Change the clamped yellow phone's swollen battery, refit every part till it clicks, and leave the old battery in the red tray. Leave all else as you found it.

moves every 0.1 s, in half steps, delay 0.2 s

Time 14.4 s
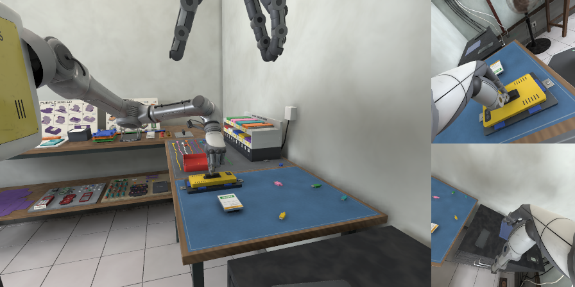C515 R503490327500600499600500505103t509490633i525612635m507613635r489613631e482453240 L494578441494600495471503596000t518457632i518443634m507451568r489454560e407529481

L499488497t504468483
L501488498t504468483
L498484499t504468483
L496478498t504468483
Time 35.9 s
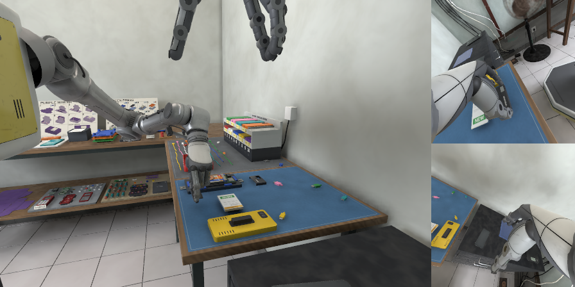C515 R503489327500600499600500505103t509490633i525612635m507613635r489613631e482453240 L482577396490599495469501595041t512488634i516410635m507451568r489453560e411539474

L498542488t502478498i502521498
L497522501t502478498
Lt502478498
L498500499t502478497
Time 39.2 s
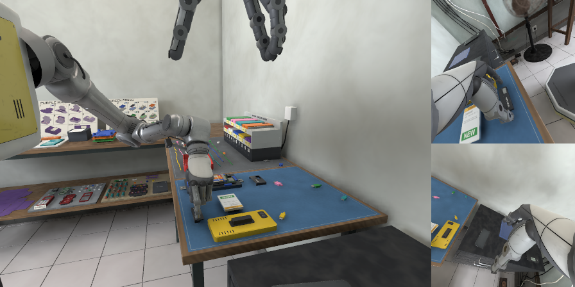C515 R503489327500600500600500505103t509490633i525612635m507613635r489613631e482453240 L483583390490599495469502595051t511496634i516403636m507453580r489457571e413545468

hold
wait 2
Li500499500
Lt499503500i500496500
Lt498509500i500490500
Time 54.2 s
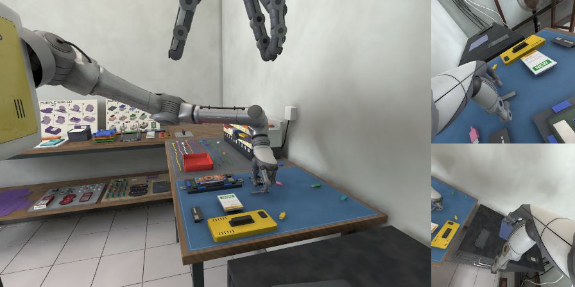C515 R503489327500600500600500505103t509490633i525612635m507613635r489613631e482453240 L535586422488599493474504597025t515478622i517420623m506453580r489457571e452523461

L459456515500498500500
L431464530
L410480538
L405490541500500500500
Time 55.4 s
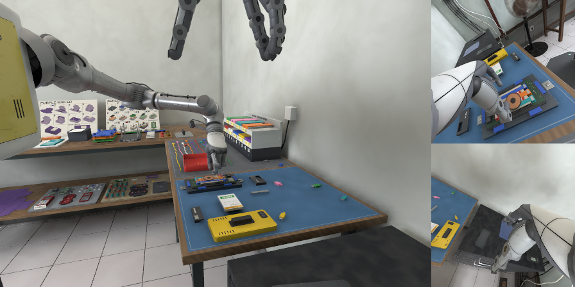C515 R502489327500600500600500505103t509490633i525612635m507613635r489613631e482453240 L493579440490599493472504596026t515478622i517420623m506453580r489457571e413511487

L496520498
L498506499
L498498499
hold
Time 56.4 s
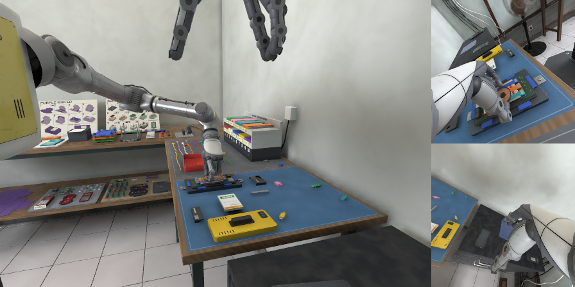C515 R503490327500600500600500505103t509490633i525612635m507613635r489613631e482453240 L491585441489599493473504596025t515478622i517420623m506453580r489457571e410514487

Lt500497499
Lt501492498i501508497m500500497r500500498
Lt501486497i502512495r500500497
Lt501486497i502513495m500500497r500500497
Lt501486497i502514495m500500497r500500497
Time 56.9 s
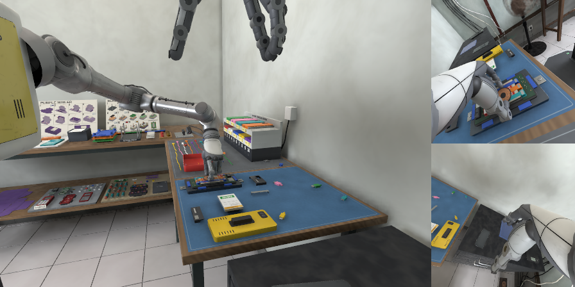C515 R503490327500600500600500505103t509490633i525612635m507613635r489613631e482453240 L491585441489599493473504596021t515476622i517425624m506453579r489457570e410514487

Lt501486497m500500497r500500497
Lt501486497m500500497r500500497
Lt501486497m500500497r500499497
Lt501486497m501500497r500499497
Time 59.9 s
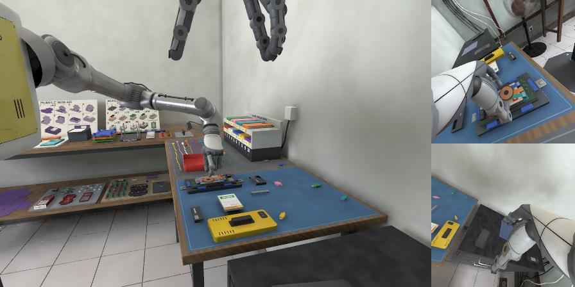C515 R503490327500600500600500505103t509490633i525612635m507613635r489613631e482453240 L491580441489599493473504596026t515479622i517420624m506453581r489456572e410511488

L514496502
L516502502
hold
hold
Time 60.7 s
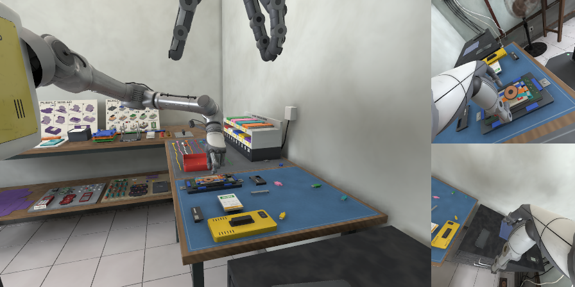C515 R503489327500600500600500505103t509490633i525612635m507613635r489613631e482453240 L493578442489599493473504596026t515479622i517420624m506453581r489456572e412511488

L496498494500506500500
L491498490500514500500
L489500485500522500500
L486502481500528500500
L486510481500528500500
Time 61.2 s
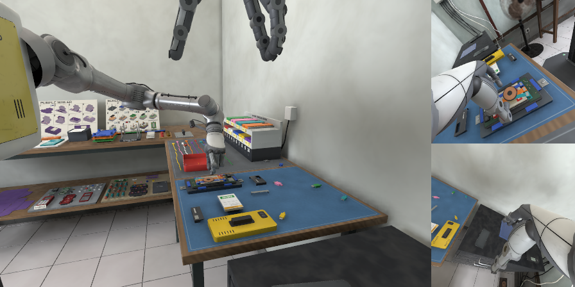C515 R503489327500600500600500505103t509490633i525612635m507613635r489613631e482453240 L493578441489599493479504598026t515479622i517420624m506453581r489456572e413512487

L487520484500522500500
L493526491500514500500
L495524496
L497514497
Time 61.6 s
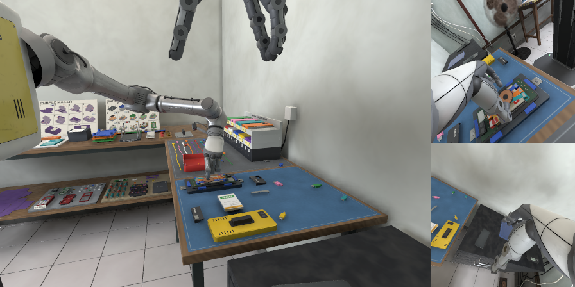C515 R503490327500600500600500505103t509490633i525612635m507613635r489613631e482453240 L490582438488599495496505600026t515479622i517420624m506453581r489456572e416514485

L499504497
hold
hold
Lt500498500i500502500
Lt501495500i501505500
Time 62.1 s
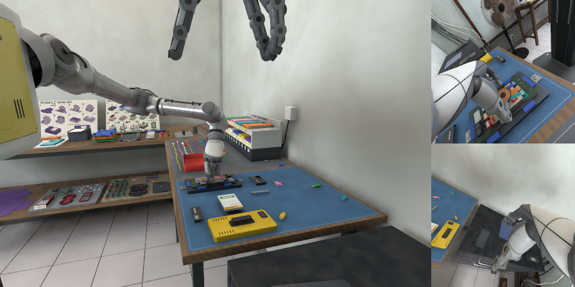C515 R503489327500600500600500505103t509490633i525612635m507613635r489613631e482453240 L490585438488599495498504600026t515479622i517420624m506453581r489456572e417517484

Li501505500
Lt501495500i501505500
Lt500499500i500502499
Lt500497499i500505498m500500498r500500498
Lt500495499i501506498m500500496r500500497
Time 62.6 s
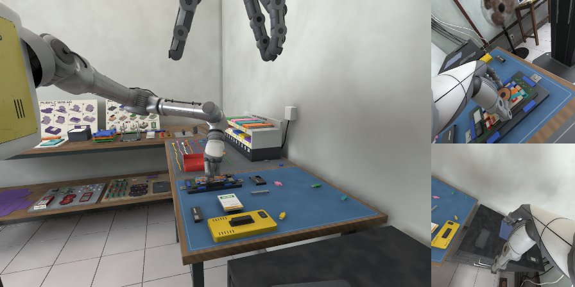C515 R503490327500600500600500505103t509490633i525612635m507613635r489613631e482453240 L490585438488599495498505600020t515475622i517424624m506453581r489456572e417517484

Lt500494499i501507498r500500497
Lt500493499m500500497r500500497
Lt500493499i501508498m501500497r500500497
Lt500492499m501500497r500500497
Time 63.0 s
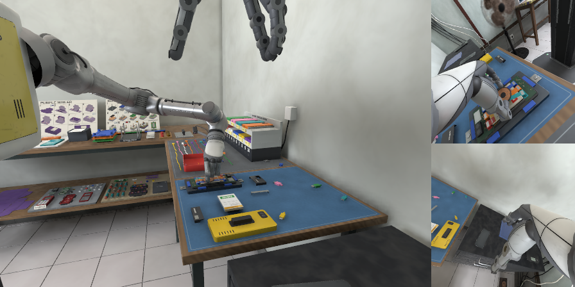C515 R503489327500600500600500505103t509490633i525612635m507613635r489613631e482453240 L490585438488599495498504600020t516475622i517424624m506453577r489456569e417517484

Lt500492498i501509497m500500497r500499497
Lt500492498m500500497r500499497
L498496499
L498492499t500492499m500500497r500499497
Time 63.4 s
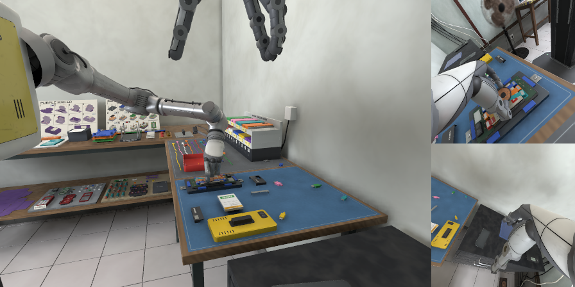C515 R503489327500600500600500505103t509490633i525612635m507613635r489613631e482453240 L490585438488599495498504600020t516475622i517424624m507453574r489456565e417517484

L498486499
L497482497t500492498m500499497r500499498
L497482497
L499482497
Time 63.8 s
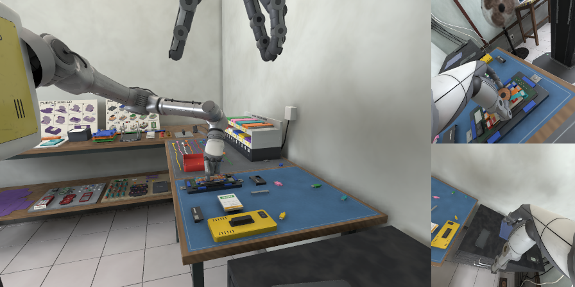C515 R503490327500600500600500505103t509490633i525612635m507613635r489613631e482453240 L490583438488599495498505600020t515475622i517424624m507453570r489455562e417516485

L498482499
L498488499
hold
hold
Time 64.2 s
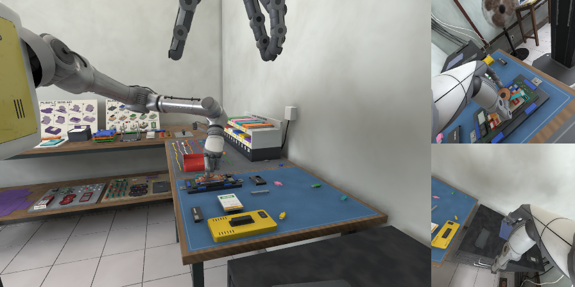C515 R503489327500600500600500505103t509490633i525612635m507613635r489613631e482453240 L490580438488599495498504600020t516475622i517424624m507452568r489454561e417514485

L498492478501494503500t500493498i501508497r500499499
L499488456500488504500t500493499
L497490429501480509500t500493499i501507498
L496496412501474513500t500494499
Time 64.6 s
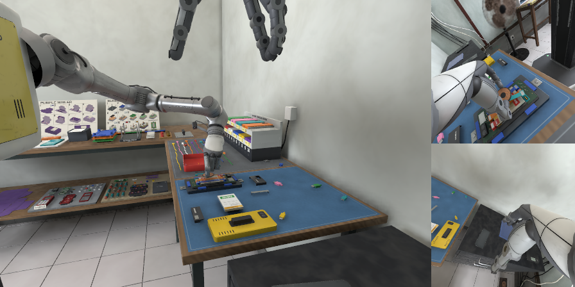C515 R503489327500600500600500505103t509490633i525612635m507613635r489613631e482453240 L490579436487599495496504600020t516475622i517424624m507452568r489454561e417514485

L496502401501472513500t500494498
L496510405499472513500t500494498e520526482
L495534429499478508500t500494498
L496556457498488504500t500494499
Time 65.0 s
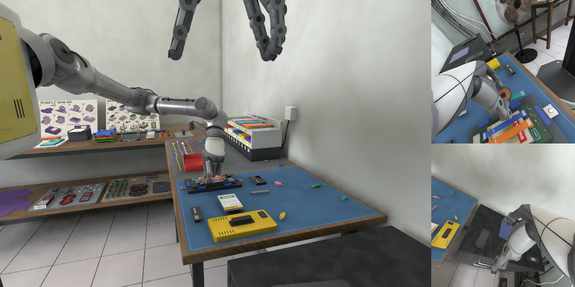C515 R503489327500600500600500505103t509490633i525612635m507613635r489613631e482453240 L490579420480598494479502598020t515475622i517425624m507452568r489453560e419517483

L497556481499494502500t500494499
L498540495
L498520499
hold
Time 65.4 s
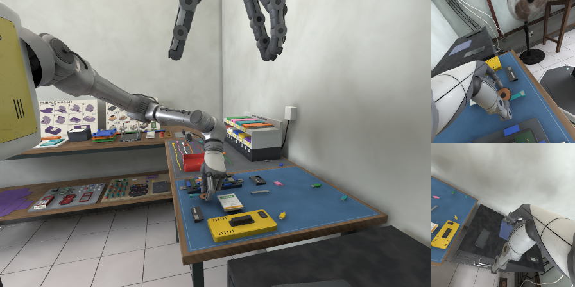C515 R503489327500600500600500505103t509490633i525612635m507613635r489613631e482453240 L489588409476597491469502595020t515475622i517425624m507452568r489453560e421524480

Lt500495499i501505498r500501501
hold
Lt500496499i501504499
Lt500498500i500501500r500499500
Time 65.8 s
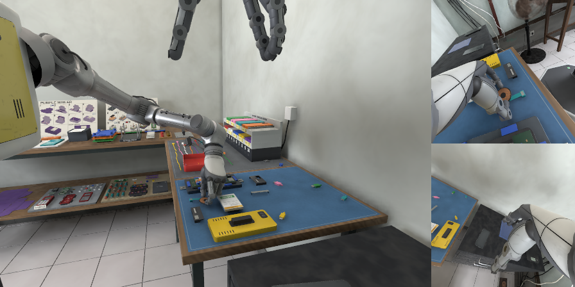C515 R503489327500600500600500505103t509490633i525612635m507613635r489613631e482453240 L489590409476597491468501595021t515475622i517425624m507452568r489454560e421525479

Lt500500501i500499500r500499499
Lt500501500
Li500498500
Lt500502500
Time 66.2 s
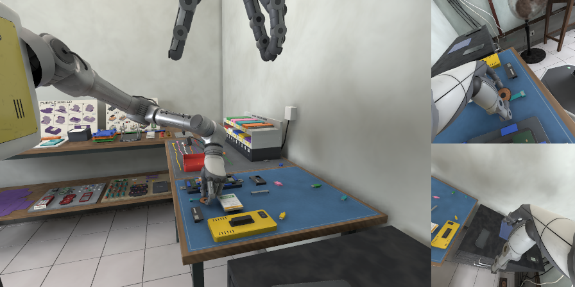C515 R503489327500600500600500505103t509490633i525612635m507613635r489613631e482453240 L489590409476597491468502595021t515476622i517425623m507452568r489453560e421525479

Lt499504500i499496500
Lt499505500
Lt499503500m500500501r500500501
Li500499500m500501502r500501502
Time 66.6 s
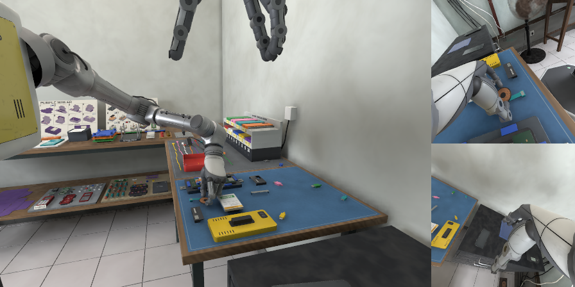C515 R503490327500600500600500505103t509490633i525612635m507613635r489613631e482453240 L489591409476597491468502595025t515478622i517421623m507452568r489453560e421526479

Li500499500
L498496499
L498494499m500500501
L499490497t500499500m500500503r500501503
L499486497m500500506r500501505
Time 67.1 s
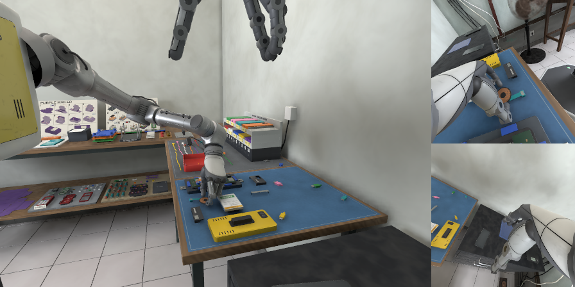C515 R503489327500600500600500505103t509490633i525612635m507613635r489613631e482453240 L489590410476597491469502595028t515480622i517419623m507453570r489454562e420526479

L498482499m500500507r500502507
L496482498m500500506
L496488498r500501504
L499494497m500500502
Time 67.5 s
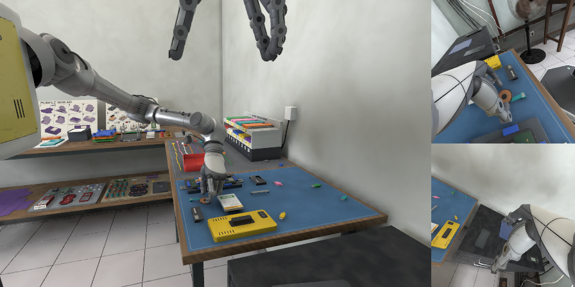C515 R503489327500600500600500505103t509490633i525612635m507613635r489613631e482453240 L489588410476597491469502595027t515480622i517419623m507453577r489456568e421524480

hold
Lr500500501
L498496499t500499500i500502500
L497480501t501495500i501505500
L500462506501500498500t501492500i501508500
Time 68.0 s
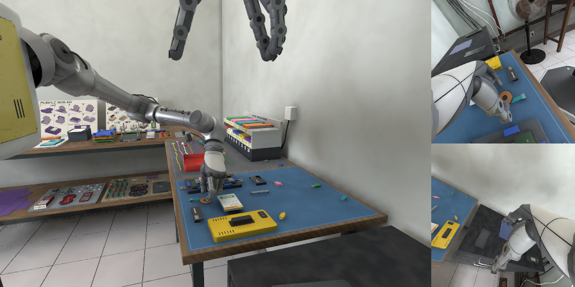C515 R503490327500600500600500505103t509490633i525612635m507613635r489613631e482453240 L489587409476597491469502595027t515479622i517419623m507453580r489456571e421524480

L501450529500502496500t501490500i501510500
L503450555500502494500t502489500i501511500
L506468578501500492500t500499500i500502500
L508488590502500490500t500496499i501505498m500500498r500500497
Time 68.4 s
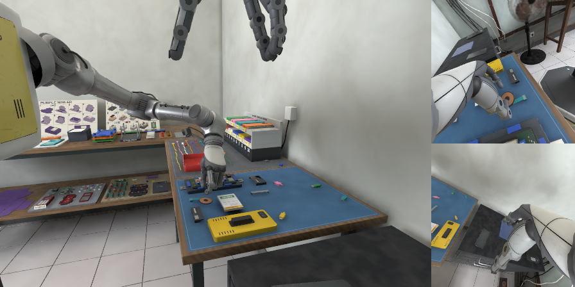C515 R503490327500600500600500505103t509490633i525612635m507613635r489613631e482453240 L490581412478597491469502595016t516472622i518427624m507453580r489456571e420520482

L508498594502502490500t500499500i500502500m500500501r501500500
L508502590502502490500t500499500i500501500r500500501
L506518570t500497500i500502500m499500500r500500501
L503534545502500496500t500498500i500501500m499500500r500500501
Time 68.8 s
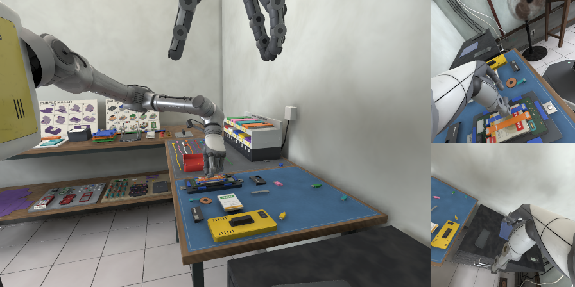C515 R503489327500600500600500505103t509490633i525612635m507613635r489613631e482453240 L492577430484598492470503595007t517467622i518434623m507453579r489456570e414513487

L500538520t500499500
L500532506t500496499i501504499m500500498r500500498
L498518499503502499500t500501500i500500501m500500501r499500500
Lt500498499i500502499m500499500r500500499
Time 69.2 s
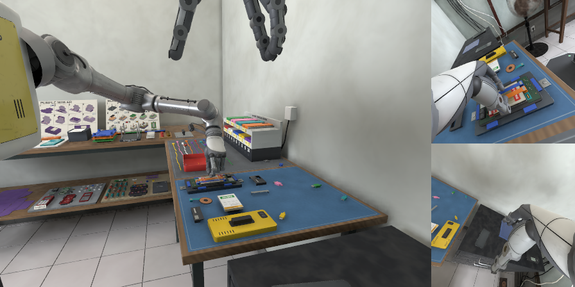C515 R503489327500600500600500505103t509490633i525612635m507613635r489613631e482453240 L493583441488599492470504595005t517465622i518434623m506453580r489457571e412514487

Lt500501501i499498501m500500502r500500501
hold
Li500500501m500500501
Lt500497501i500503501
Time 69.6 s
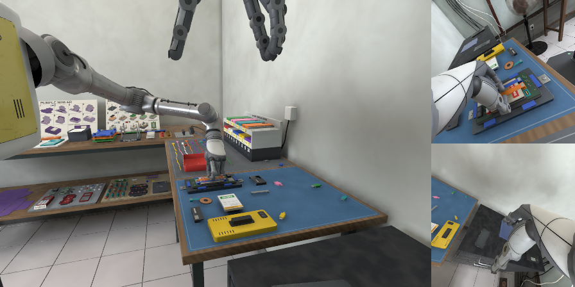C515 R503489327500600500600500505103t509490633i525612635m507613635r489613631e482453240 L493585441488599493471504596002t517463622i519436623m507454580r489457571e412516486

hold
Lt500496501i500504501
Lt501495500i501505500
Lt501495500
Lt500497499i500503499
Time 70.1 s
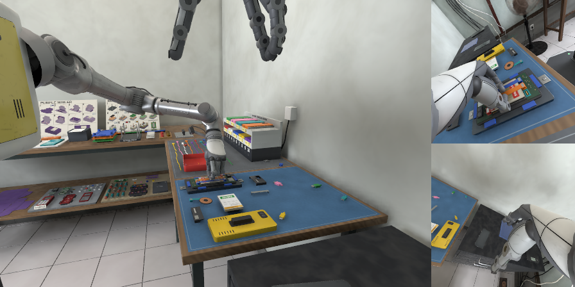C515 R503489327500600500600500505103t509490633i525612635m507613635r489613631e482453240 L493585441488599493471503596000t518460623i519439624m507454580r489456571e412516486

Lt501494497i501506497m500500497r500500497
hold
Lt501494498m500500496r500500497
Lm500500497r500500497
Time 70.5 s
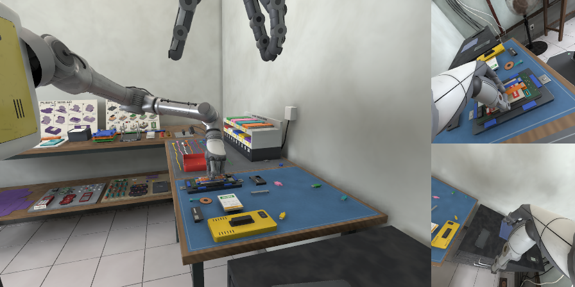C515 R503490327500600500600500505103t509490633i525612635m507613635r489613631e482453240 L493585441488599493471504596000t518459622i519440624m507453578r489456570e412516486

Lm500500497r500500497
Lm500500497r500500497
Lm500500497r500499497
L496498498
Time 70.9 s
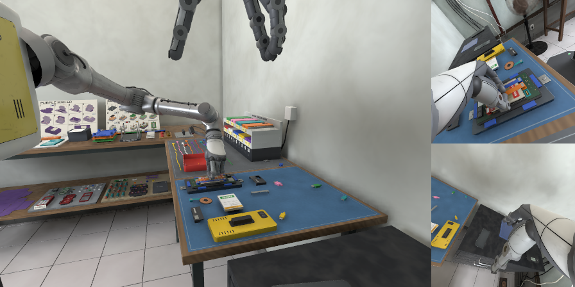C515 R503489327500600500600500505103t509490633i525612635m507613635r489613631e482453240 L493585441488599493471504596000t518459622i520440624m507453574r489456566e412516486

Lm500499497r500499498
L496496498
L496494498
L497492497
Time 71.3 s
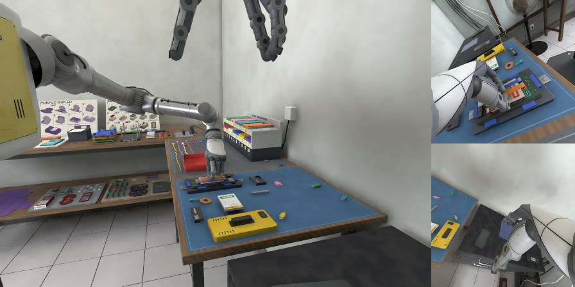C515 R503490327500600500600500505103t509490633i525612635m507613635r489613631e482453240 L493585441488599493471503596000t518459623i520440624m507453571r489455563e412516486

L497490497r500499499
L497488497
L497486497
L497486497
L499486497
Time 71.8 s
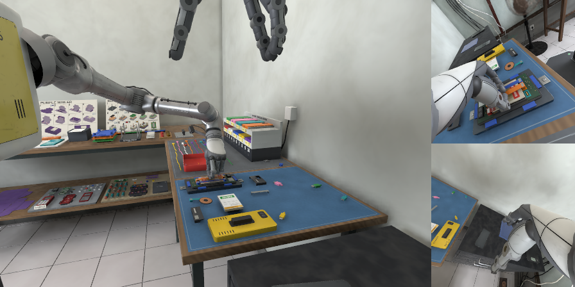C515 R503489327500600500600500505103t509490633i525612635m507613635r489613631e482453240 L493584441488599493471503596000t518459623i520440624m507452570r489454562e412515486

L500484500
L500482500
L499482497
L497484497e506488502
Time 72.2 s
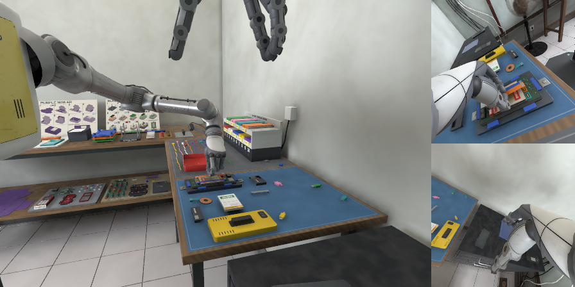C515 R503490327500600500600500505103t509490633i525612635m507613635r489613631e482453240 L493581441488599493471503596000t518459623i520440624m507452570r489454562e412514487

L498488499
hold
hold
hold
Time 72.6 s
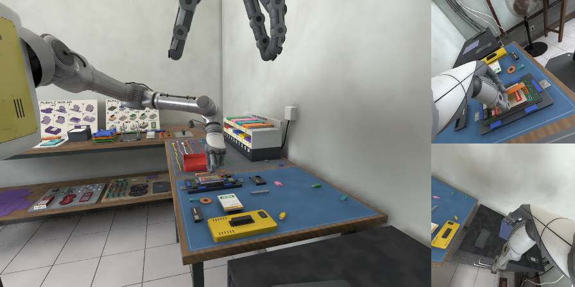C515 R503489327500600500600500505103t509490633i525612635m507613635r489613631e482453240 L493579441488599493471503596000t518459623i520440624m507452570r489454562e412511488

L515494485
L536492470r500500501
L560494454i500505498m500500501
L578496444t500495498r500501502
L586496439m500500502
